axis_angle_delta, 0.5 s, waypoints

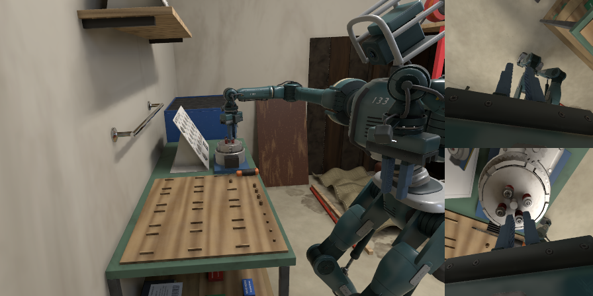R 457 -533 152, -1 0 -100, -85 -52 1, 16. L 297 361 266, -1 0 -100, 30 -95 -1, 21. Base. Camera 703 823 536, -13 -94 -30, -99 16 -5

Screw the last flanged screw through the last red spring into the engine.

right position: 0.1 0.1 0.0; rotation: -0.01 0.00 -1.00 69.2; gripper: 1.0
left position: 0.1 0.0 -0.1; rotation: 0.61 0.01 0.79 0.3
base: 0.0 0.0 0.0
